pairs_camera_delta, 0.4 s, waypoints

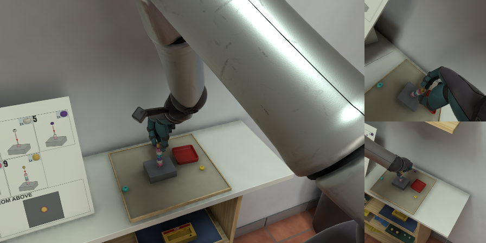R -62 60 803, -3 82 57, -48 -51 71, 21, tips 15 29 124, 23 65 125, 7 65 125, -10 40 66, -21 39 59. Camera 630, 2 -82 -57

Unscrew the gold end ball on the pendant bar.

position x=-2 y=+0 z=-1 rotation rx=-1.1 ry=+46.9 rz=+32.4 grip=+1 thumb thumb_x=+0 thumb_y=-1 thumb_z=+0 index index_x=+0 index_y=+0 index_z=+0 middle middle_x=+0 middle_y=+0 middle_z=+0 ring ring_x=+0 ring_y=+0 ring_z=+0 little little_x=-1 little_y=+0 little_z=+0
